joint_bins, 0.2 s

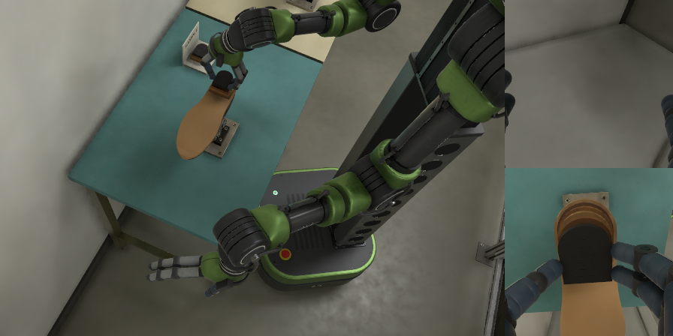R joints -18 -15 118 -28 -76 -132, 412 -162 267, 0 2 -100, -88 48 1, 42, tips 0 -32 145, 12 27 146, -12 27 146. L joints 22 5 108 -7 -107 -34, 554 389 338, 67 1 -74, -72 22 -65, 126, tips 0 75 145, 12 -74 147, -12 -74 147. Torso joints 839. Base. Camera 550 600 1293, -16 -43 -89, -99 13 11

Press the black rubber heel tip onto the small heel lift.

128 128 127 128 130 129 55 128 128 128 128 128 128 128 128 128 128 128 128 128 128 128 255 128 128 128 128 128 128 128 128 128 128 128 128 128
